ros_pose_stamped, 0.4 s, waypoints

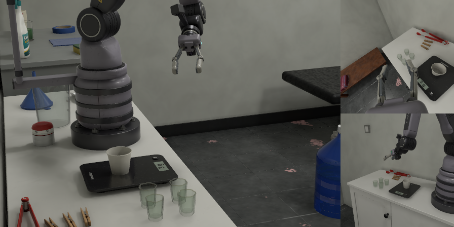R 335 149 273, 79 -34 -50, -43 -90 -6, 43. Camera 1579 -246 571, -92 26 -30, 28 96 -3
pose: {position: {x: 0.3345, y: 0.1491, z: 0.2729}, orientation: {x: 0.842, y: -0.205, z: 0.492, w: 0.084}}
gripper: {position: 0.0433}

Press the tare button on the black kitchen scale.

pose: {position: {x: 0.2992, y: 0.1278, z: 0.1941}, orientation: {x: 0.872, y: -0.295, z: 0.381, w: 0.090}}
gripper: {position: 0.0003}
